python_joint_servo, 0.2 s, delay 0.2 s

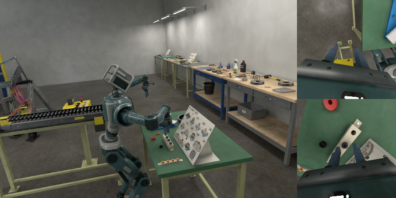R joints 110 73 -108 127 -84 87 -76, 349 -288 80, 0 1 -100, 77 64 0, 37. L joints 106 72 -84 94 -83 111 -6, 425 425 201, 0 0 -100, -49 -87 0, 50. Torso joints 351. Base. Camera -204 -1638 819, 28 91 -29, 94 -32 -8
right.servo_j([1.926, 1.268, -1.884, 2.225, -1.469, 1.525, -1.332])
right.gripper.move(0.037)
left.servo_j([1.852, 1.254, -1.468, 1.635, -1.453, 1.935, -0.106])
left.gripper.move(0.050)
torso.move(0.351)
base.move(0.000, 0.000, 0.000)

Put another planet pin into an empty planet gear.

right.servo_j([1.854, 1.295, -1.920, 2.234, -1.560, 1.460, -1.346])
left.servo_j([1.852, 1.254, -1.468, 1.636, -1.454, 1.935, -0.106])
